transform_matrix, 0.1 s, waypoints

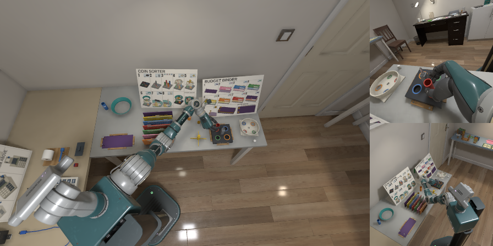R -22 -731 85, -53 -52 -67, -70 72 -1, 18, tips 15 29 124, 24 63 126, 6 62 125, -10 43 56, -22 41 51. Base. Camera -183 -180 1151, 29 -35 -89, -76 -65 1
matrix: -0.484 -0.696 -0.531 -0.022 -0.461 0.718 -0.521 -0.731 0.744 -0.007 -0.669 0.085; gripper: 0.018; thumb: 0.015 0.029 0.124; index: 0.024 0.063 0.126; middle: 0.006 0.062 0.125; ring: -0.010 0.043 0.056; little: -0.022 0.041 0.051
base: 0.000 0.000 0.000

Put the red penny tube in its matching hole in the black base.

matrix: -0.484 -0.696 -0.530 -0.022 -0.468 0.718 -0.515 -0.731 0.739 -0.001 -0.673 0.072; gripper: 0.004; thumb: 0.016 0.041 0.121; index: 0.023 0.056 0.123; middle: 0.005 0.057 0.123; ring: -0.010 0.043 0.055; little: -0.021 0.041 0.051
